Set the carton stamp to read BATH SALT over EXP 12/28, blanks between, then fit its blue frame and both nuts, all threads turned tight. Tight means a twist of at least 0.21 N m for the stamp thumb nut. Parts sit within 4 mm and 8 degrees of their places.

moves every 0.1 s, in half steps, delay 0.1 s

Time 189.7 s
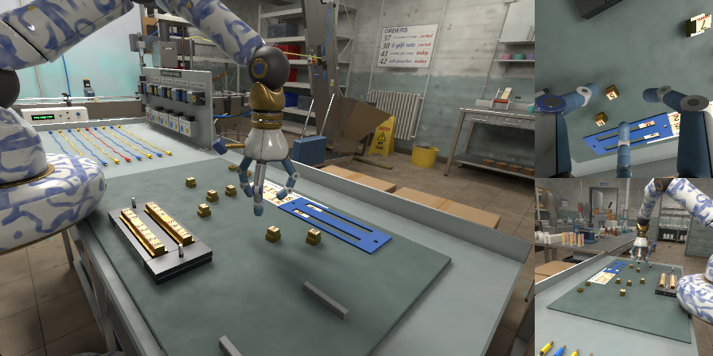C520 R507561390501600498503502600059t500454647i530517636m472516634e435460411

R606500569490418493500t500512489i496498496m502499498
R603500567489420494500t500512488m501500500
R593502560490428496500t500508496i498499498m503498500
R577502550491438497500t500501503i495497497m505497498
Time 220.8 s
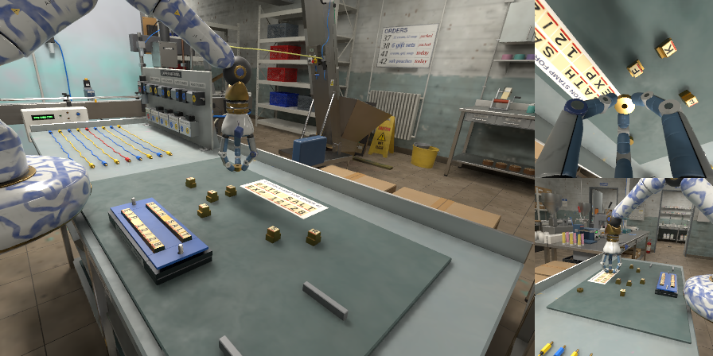C520 R480563440501600501406500535023t500481647i517511647m483509646e414452414

R477500369497484500500e512480459
R476500367499484501500e519480449
R476502367499484501500e529478430
R477502369499484501500e533480412
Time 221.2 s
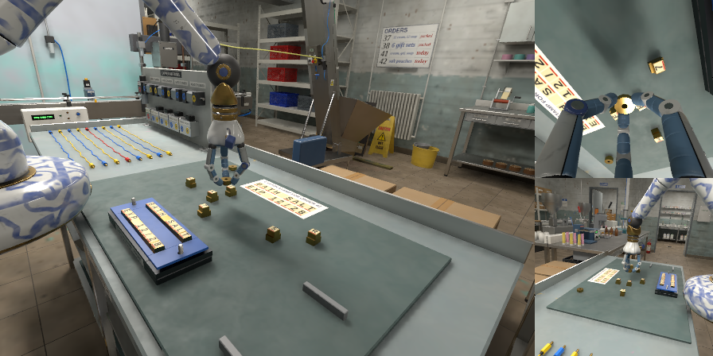C520 R476564413501600501403501524023t500481647i517511647m483509646e415443400

R477502369499482499500e531484405
R477502369499482499500i486489492m513494494e524490404
R477500369500484500500e521494404
R477502366499484501500e517500402
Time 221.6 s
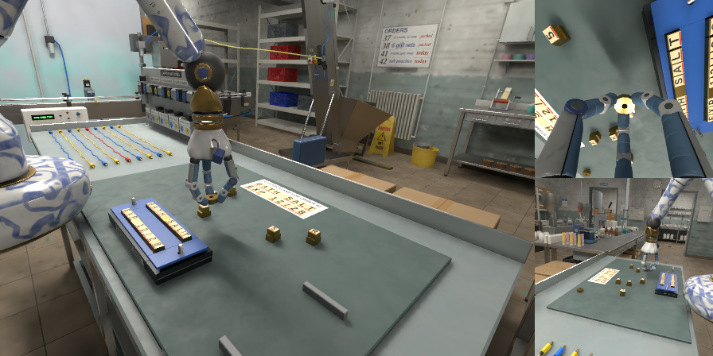C520 R473564390502600500401502513023t500481647i517510647m483510646e416438383

R478502367499484501500e513504406
R479502379500486500500e509508408
R482502396500488500500e504512412
R485504424500492500500e506514433
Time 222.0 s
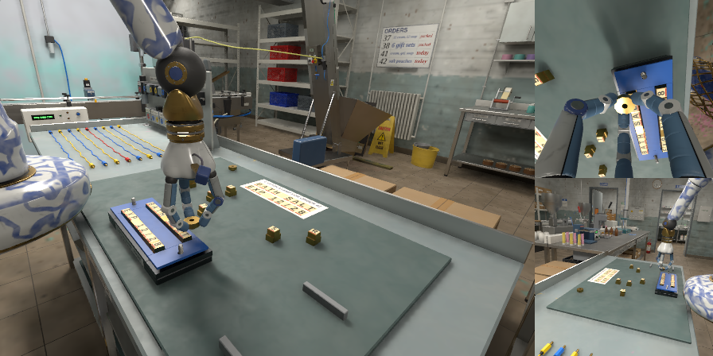C520 R468564362502600500400502501023t500481647i517510647m483510646e414436356

R491502449e509514459
R495500476500498500500e514512486
Re518510501
hold
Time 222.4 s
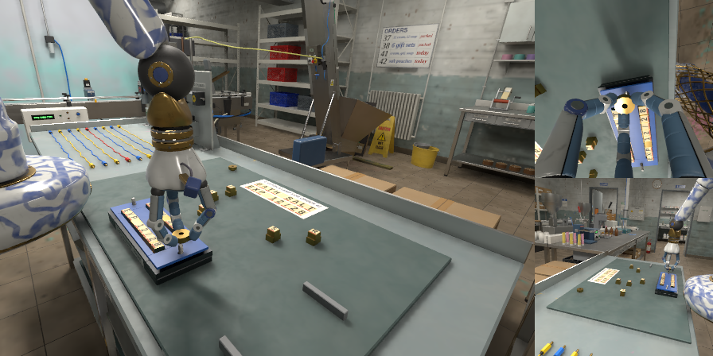C520 R468564356502600500400502499023t500481647i517510647m483510646e413437350

hold
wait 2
R496500499
hold
hold
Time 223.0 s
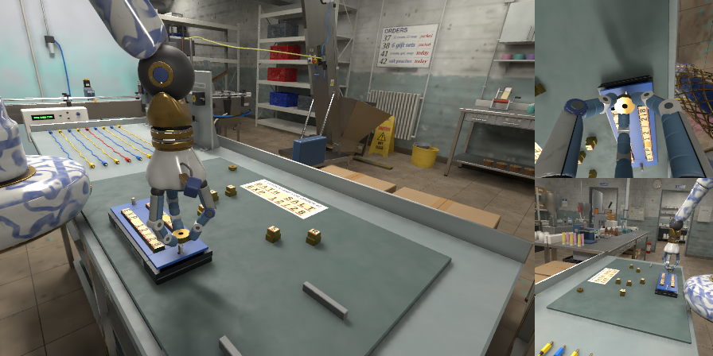C520 R467564356502600500400502499023t500481647i517510647m483510646e413437350

R497502497
hold
hold
R497500497497500497500
R496502496494500497500e519510510
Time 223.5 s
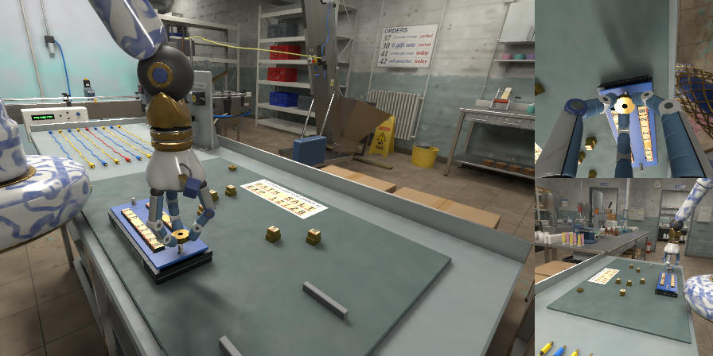C520 R467564356502600500400502499023t500481647i517510647m483510646e413436350

R497506497e521514504
R497512497e525518500
R497512497e527518498
R497512497e528518497
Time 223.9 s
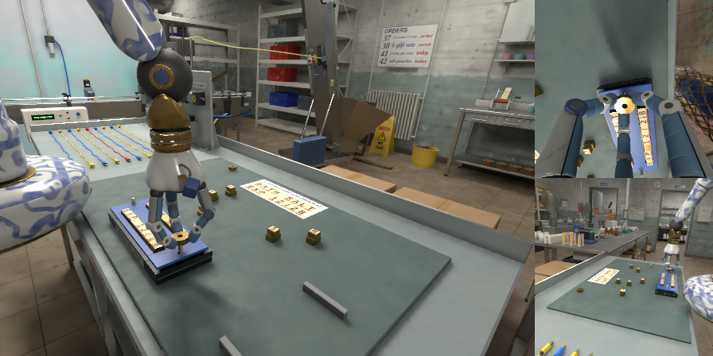C520 R467566356503600498400503499023t500481647i517510647m483510646e414437349

R499512499e528518497
R499512499e527518498
R497508497e523516500
R497506497i485491492m512493494e520516500
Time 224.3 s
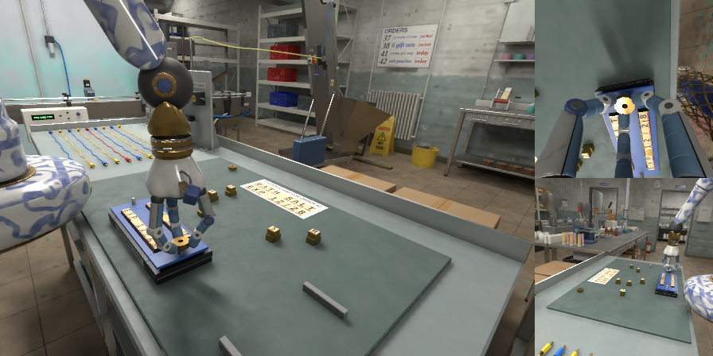C520 R467568356503600497400503499023t500481647i517510647m483510646e415439347

Re520514503
hold
hold
hold
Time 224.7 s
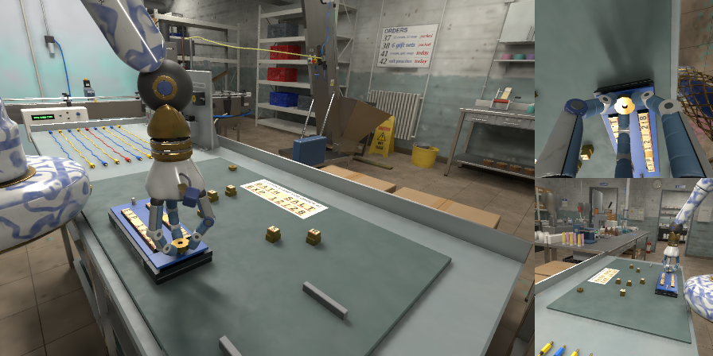C520 R467568356503600498400503499023t500481647i517510647m483510646e415439347

R497502497503514503500e523516497
R497504497506534506500
R497504497506566503500
R497504497503594500500
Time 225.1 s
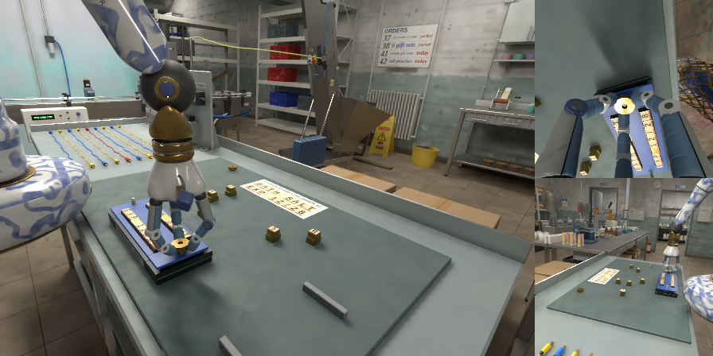C520 R467569355500600500403500523023t500481647i517510647m483510646e416440346

R497504497500612500500
R497504497500620500500
R496504499500622500500
R497504500501620499500
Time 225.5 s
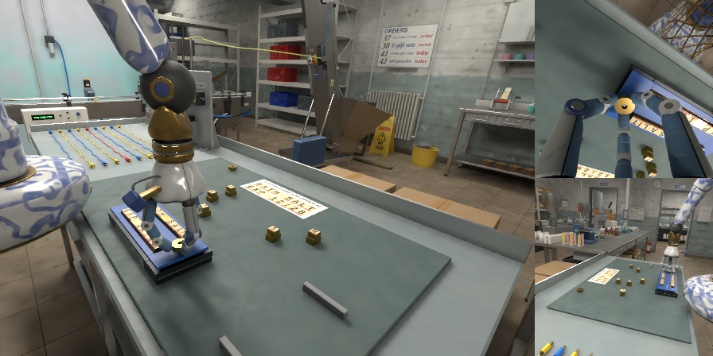C520 R467569355500600500450500587023t500481647i517510647m483510646e417438353

R499504499501620499500
R499502499503620500500
R499504499501620501500
R499504499500622500500
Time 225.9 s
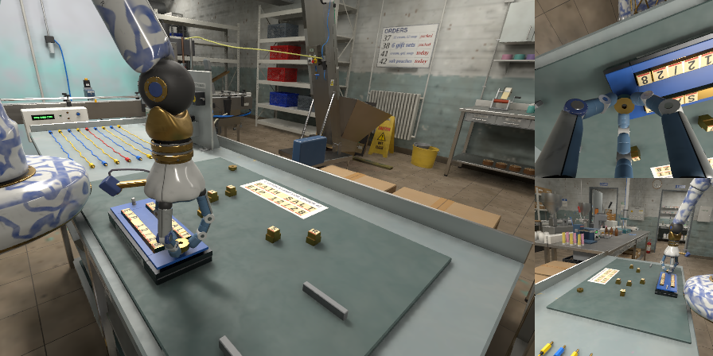C520 R467569355500600500533500594023t500481647i517510647m483510646e418438359

R499502499500620500500
R499502499501620499500
R500504500501620499500
R500504500500620500500
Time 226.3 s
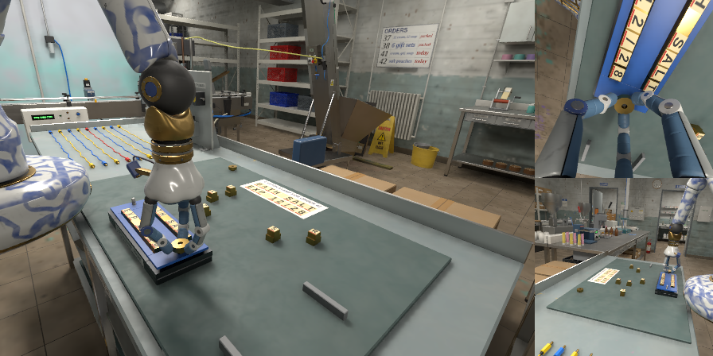C520 R467569355500600501588500547023t500481647i517510647m483510646e419438364

R501502499500620500500
R500502497499618499500
R500504497499618499500
R500504497500620500500
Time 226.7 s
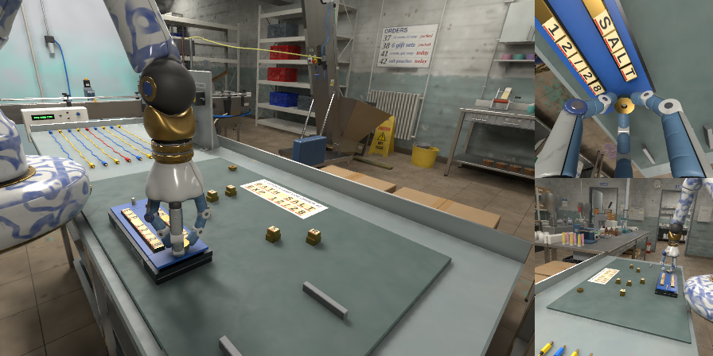C520 R467569356500600500589500454023t500481647i517509647m483510646e421440374

R500502497501620499500
R500502497500620497500
R500502497499620499500t501512494i485493492m511493494
R500502497500618500500
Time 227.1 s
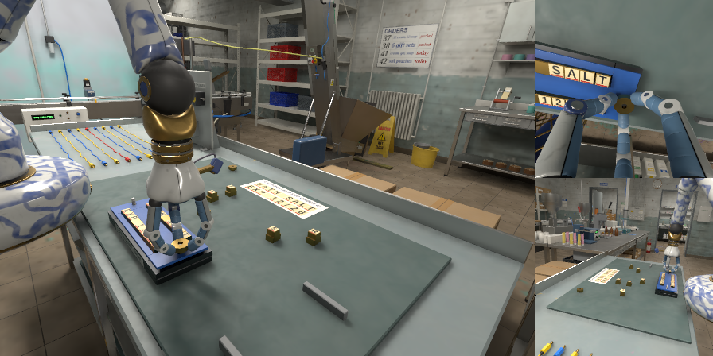C520 R467569356500600500533500406023t500481647i517509647m483510646e421441379

R500502494500618500500
R499502496500620500500
R499502496499620499500
R499502496499618499500
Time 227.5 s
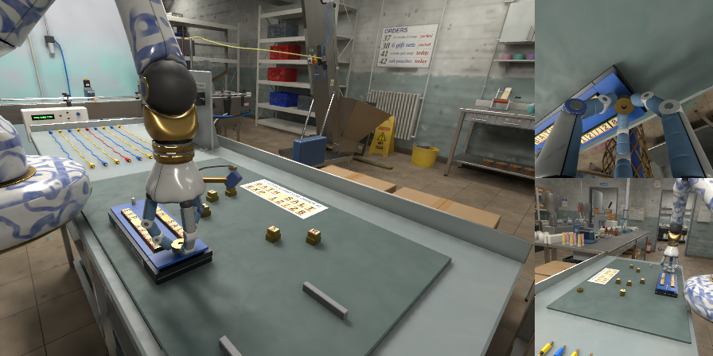C520 R467569356500600500441500419023t500481646i516510646m482509646e424445390

R497502497500618500500
R497502497500618500500
R497502497500616500500t501512495i487491493m513494494
R497502497500610500500
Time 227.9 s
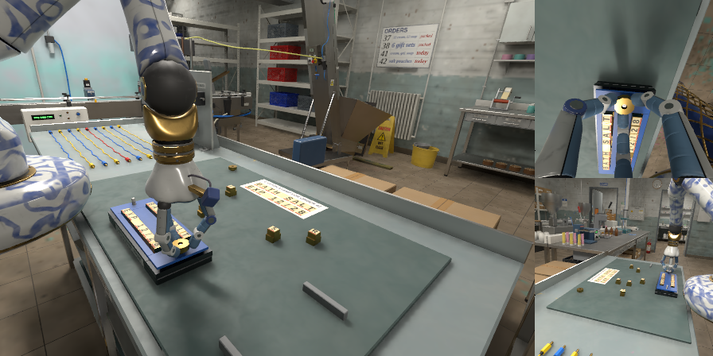C520 R467569356500600500402500480023t500481646i516511646m482509646e425449396

R497502497500582500500
R497502497500552500500e510536541
R497502497500524500500
R497500497500508500500
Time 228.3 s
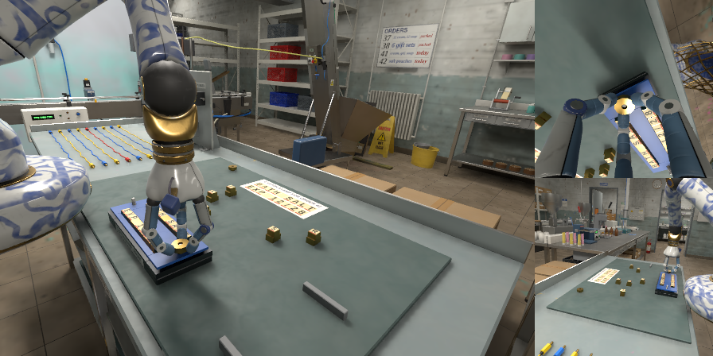C520 R467569355500600500405500533023t500481646i517510646m482510646e426455403

hold
hold
R496502499500484500500t501509496i489493495m510495496
R496502499500466500500t500503499i496498499m503498499
